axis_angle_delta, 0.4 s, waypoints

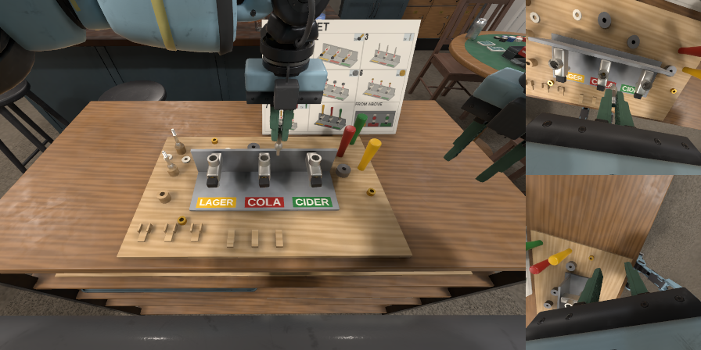R 406 -324 194, 0 -1 -100, -86 -50 0, 40. L 487 -31 186, 0 0 -100, 1 -100 0, 7. Base. Head 0 51. Camera 185 0 437, 63 0 -78, 0 -100 0

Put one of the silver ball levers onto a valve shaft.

right position: 0.0 0.0 0.0; rotation: 0.98 0.14 0.12 0.1
left position: 1.0 -7.9 -0.8; rotation: -0.61 -0.79 -0.03 0.4; gripper: 0.0
